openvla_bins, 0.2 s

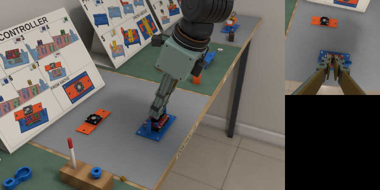R 41 40 903, -29 71 64, 47 -48 74, 8. Camera 587, -1 -84 -54

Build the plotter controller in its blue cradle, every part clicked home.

128 132 130 128 128 128 0
